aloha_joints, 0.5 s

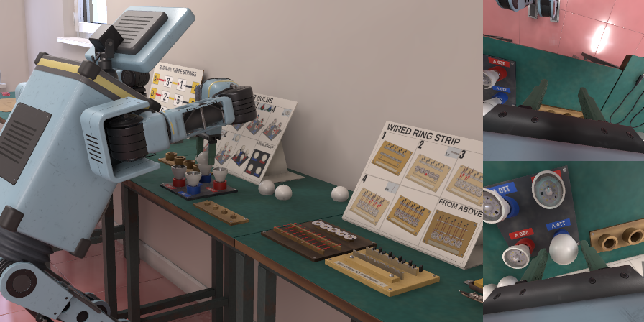R joints 132 6 -96 84 101 -81 80, 508 51 88, 0 9 -100, 7 99 9, 64. L joints 124 63 -74 134 103 -102 69, 372 259 133, 0 0 -100, 7 100 0, 60. Torso joints 324. Base. Camera -689 -1739 603, 58 78 -24, 80 -60 1
[2.167, 1.101, -1.286, 2.342, 1.796, -1.779, 1.197, 0.54, 2.312, 0.110, -1.679, 1.461, 1.771, -1.419, 1.401, 0.58, 0.324, 0.000, 0.000, 0.000]

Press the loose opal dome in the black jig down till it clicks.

[2.151, 1.100, -1.270, 2.343, 1.793, -1.785, 1.198, 0.54, 2.372, 0.076, -1.671, 1.409, 1.831, -1.485, 1.384, 0.22, 0.324, 0.000, 0.000, 0.000]
